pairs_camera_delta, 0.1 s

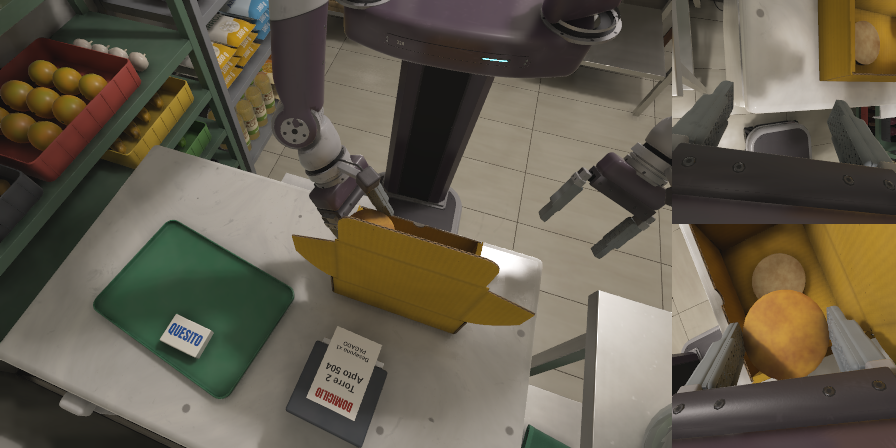R 58 8 637, 49 67 56, -56 73 -39, 81. L 388 11 618, -47 69 55, -82 -57 3, 94. Base. Camera 682, -3 -49 -87

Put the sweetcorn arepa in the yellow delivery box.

R: position x=+45 y=+21 z=-12 rotation rx=-0.5 ry=-3.4 rz=-7.0 grip=-3 | L: position x=+0 y=+0 z=+0 rotation rx=-0.1 ry=+0.0 rz=+0.0 | base forward=+0 left=+0 turn_left=+0.0
